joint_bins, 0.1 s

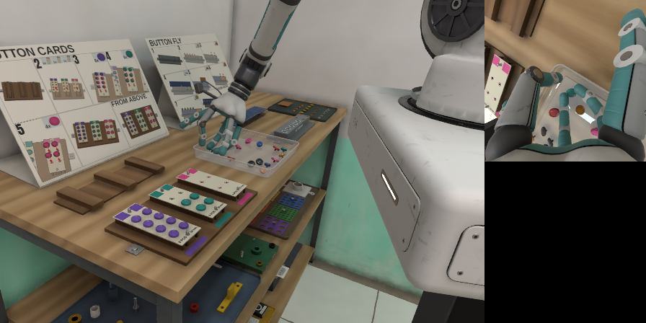R joints 63 64 76 38 57 49, 445 -468 33, 39 36 -85, -62 -58 -53, 30, tips 0 -21 145, 106 -34 135, 16 17 146, -16 18 146, -104 -34 136. Torso joints 780. Base. Camera 264 410 393, 9 -91 -41, -99 -13 8

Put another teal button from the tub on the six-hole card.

128 125 129 127 129 129 24 128 128 128 128 128 128 128 128 128 128 128 128 128 128 128 128 128 128 128
